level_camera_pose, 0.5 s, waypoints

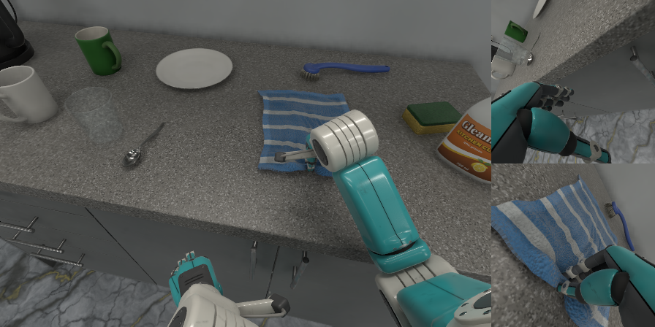R 116 362 301, 0 100 1, 10 -1 99, 0, tips 8 25 83, 12 36 83, 1 35 83, -6 26 40, -13 26 36. L -49 369 91, 0 100 0, 41 0 -91, 63, tips 10 8 81, 14 -69 82, 3 -70 83, -8 -70 80, -19 -69 68. Camera 1284, 0 77 64, 100 0 0
R529591325500600501510499599000t500500500i500500500m500500500r500500500l500500500 L488592273500600500541500409063t500500500i500500500m500500500r500500500l500500500

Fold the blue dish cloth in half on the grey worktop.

R528588317499599486510514598000t504523490i501488495m503491495r499501498l500501498
